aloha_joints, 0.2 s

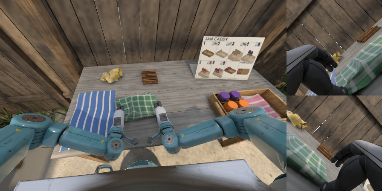R joints 52 33 -112 114 -38 -91 111, 418 -110 844, 60 1 -80, 80 1 60, 52, tips 15 13 125, 21 81 125, 4 80 125. L joints 57 26 -119 112 -32 -99 115, 415 92 845, 60 1 -80, -80 -1 -60, 52, tips 15 -13 125, 21 -81 125, 4 -80 125. Torso joints 347. Base. Camera 129 -6 1394, 60 -5 -80, -8 -100 0
[1.001, 0.453, -2.069, 1.954, -0.551, -1.734, 2.015, 0.54, 0.015, -0.013, 0.125, 0.021, -0.081, 0.125, 0.004, -0.080, 0.125, 0.903, 0.578, -1.948, 1.982, -0.662, -1.595, 1.933, 0.54, 0.015, 0.013, 0.125, 0.021, 0.081, 0.125, 0.004, 0.080, 0.125, 0.347, 0.000, 0.000, 0.000]

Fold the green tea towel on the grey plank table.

[1.004, 0.458, -2.068, 1.963, -0.550, -1.735, 2.011, 0.55, 0.015, -0.013, 0.125, 0.021, -0.081, 0.125, 0.004, -0.080, 0.125, 0.909, 0.588, -1.951, 1.993, -0.664, -1.588, 1.931, 0.54, 0.015, 0.013, 0.124, 0.021, 0.081, 0.125, 0.004, 0.080, 0.125, 0.347, 0.000, 0.000, 0.000]
